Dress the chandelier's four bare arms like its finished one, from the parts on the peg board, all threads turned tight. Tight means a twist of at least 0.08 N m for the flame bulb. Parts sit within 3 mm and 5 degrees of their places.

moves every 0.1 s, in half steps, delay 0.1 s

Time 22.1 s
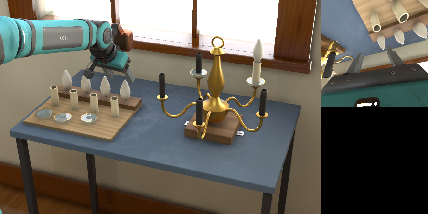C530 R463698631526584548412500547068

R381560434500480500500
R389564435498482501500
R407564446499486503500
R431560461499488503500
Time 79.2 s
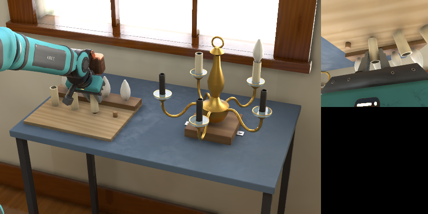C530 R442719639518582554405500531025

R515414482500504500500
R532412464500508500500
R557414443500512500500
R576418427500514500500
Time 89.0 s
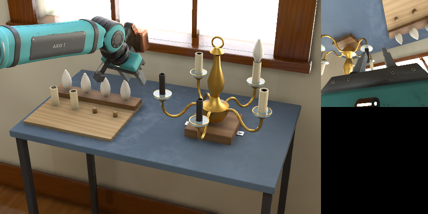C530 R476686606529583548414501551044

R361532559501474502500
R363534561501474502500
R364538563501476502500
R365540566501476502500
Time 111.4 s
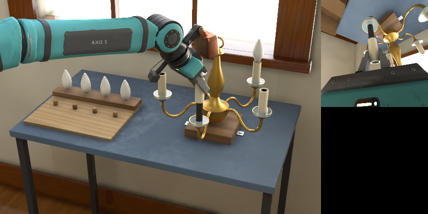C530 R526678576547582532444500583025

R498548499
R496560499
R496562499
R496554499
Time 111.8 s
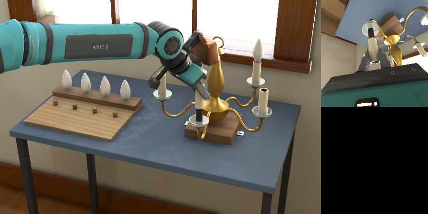C530 R526684576547582532444500583025

R498544499
R498532499
R498520499
hold
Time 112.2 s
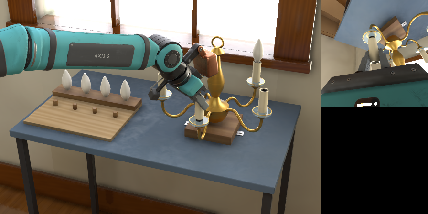C530 R526692576547582532444500583025

hold
hold
R497498501501500498519
hold
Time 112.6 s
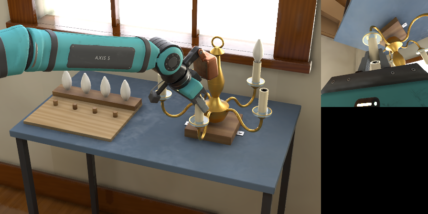C530 R526693576547582532444500583025

hold
R497496498
hold
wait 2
R493480495
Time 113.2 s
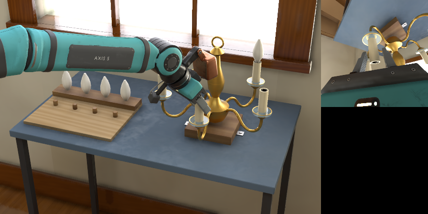C530 R526693576547582532443500583044

R488462492
R478444493499498502500
R468436497498496503500
R447440517494490505500
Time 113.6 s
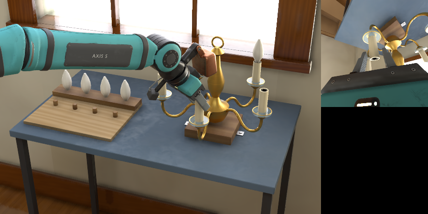C530 R525689576547582532443500582044

R423450537490484508500
R403464564484478508500
R392478581482474511500
R387490594480470512500
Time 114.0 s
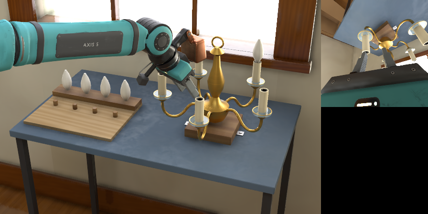C530 R517682579543584532439501579044

R390498601480466514503
R394504606478464515500
R399510611477462517500
R403514616475462517500
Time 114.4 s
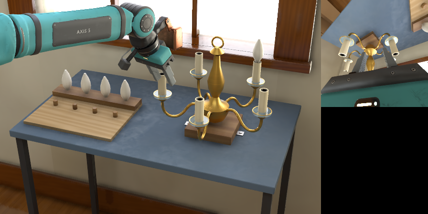C530 R501680593533590528427505568047

R408518618475462517503
R415522621476462518500
R419526621478464517500
R425532623477464516500
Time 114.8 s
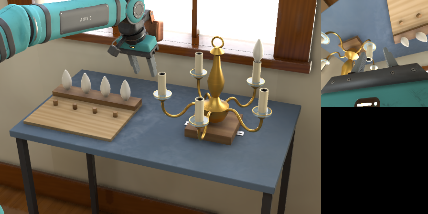C530 R484683613519596520413507550050

R431538625479464515500
R438544626478466514500
R444552622480468514500
R454564610481472513500
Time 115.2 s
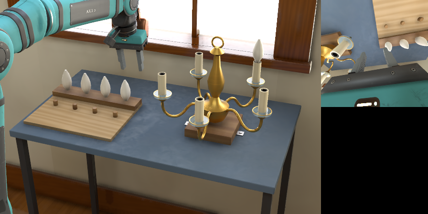C530 R475687630509599511406505534050

R466574593485476513500
R478572561490482509500
R488560533
R494538511498494502500
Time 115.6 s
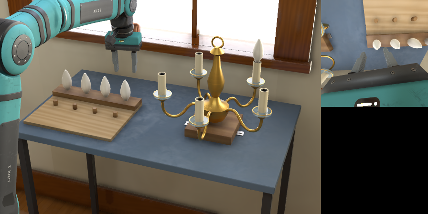C530 R468698647502600502402501519050

hold
hold
hold
hold
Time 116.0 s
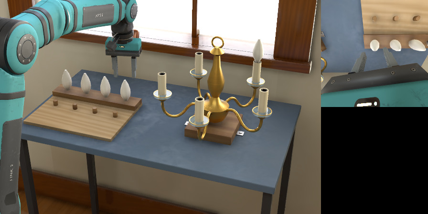C530 R467704650500600500401500515050

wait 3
R500498498
hold
hold
R500514498
R500532498
R498556498
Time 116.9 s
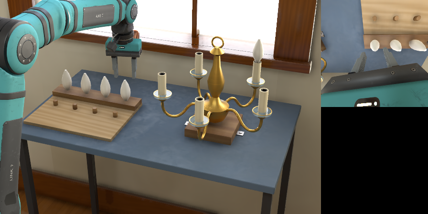C530 R467705650500600501401500515050

R498572498
R498578498
R498572498500500500500
R498558498
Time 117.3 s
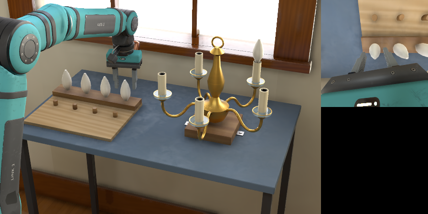C530 R467716650500600500401500515050

R498542498
R498526498
hold
hold
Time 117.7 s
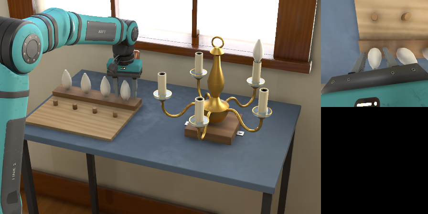C530 R467723650500600500401500515050

R500498498500500500481
R500498498
hold
hold
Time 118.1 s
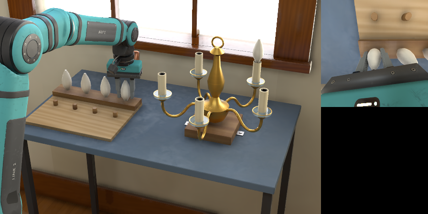C530 R467723650500600500401500515034

hold
R500498498500500500496
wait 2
R500480498
R500460498
R502432500500496500500
R506414499500492500500
R524396500500482500500
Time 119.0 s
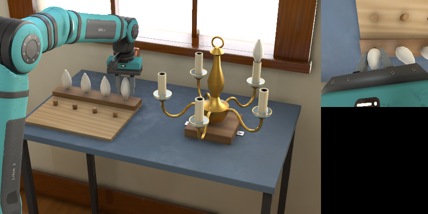C530 R467719650500600500401500515034

R547384502500472500500
R573382502500462500500
R592388503500456500500
R606396504500452498500
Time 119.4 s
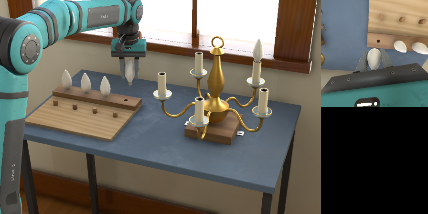C530 R471705650500600500400500505034

R616406504500450498500
R620414504500448498500
R623422505500448500500
R627428504500448500500
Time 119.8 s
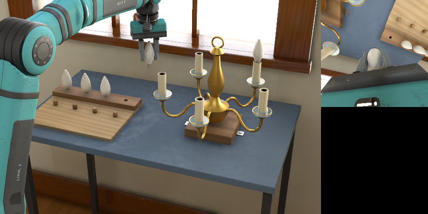C530 R490688651500600500403500476034

R630432506500450500500
R635438507501452498500
R635446506501456498500
R620462504499462497500
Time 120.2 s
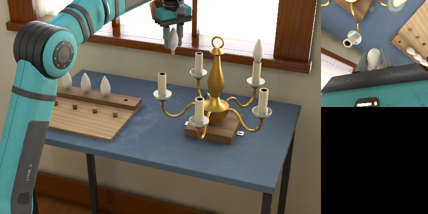C530 R510677652499600500413500451034

R599480502498472499500
R563502502498482499500
R534516502500490500500
R513516500
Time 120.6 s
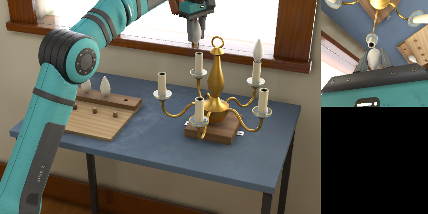C530 R527673653500600500423500436034

hold
hold
hold
hold
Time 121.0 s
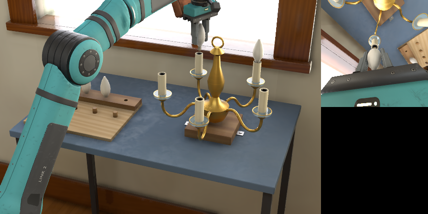C530 R529675653500600500424500434034

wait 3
R496498499
hold
hold
R496496499
hold
hold
R496498499501500498500
R497502500503500497500
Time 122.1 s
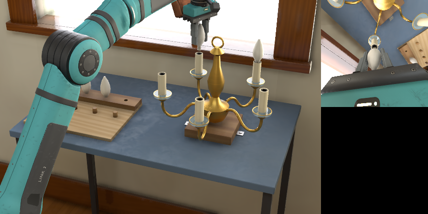C530 R529675653500600500424500434034

R497506500504500495500
R497508500
R497510500
R496512499
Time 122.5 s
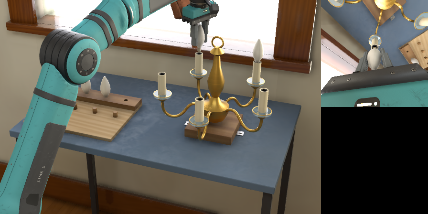C530 R529676653501600502424502435034

R498514499
R498514499
R498512499
R497512497
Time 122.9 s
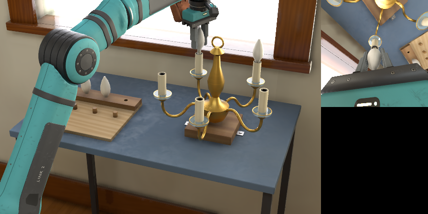C530 R529679653501600502424502435034

R496508499
R496504499
R497496500
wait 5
R497496500500544500500
R498496499500588500500
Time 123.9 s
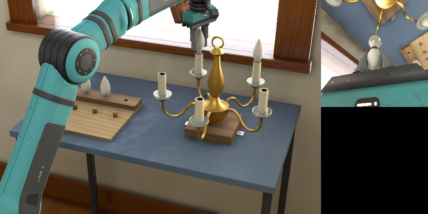C530 R529680653501600502424502435034

R498496499500626500500
R498496499500640500500
R498496499500644500500
R496496499500644500500
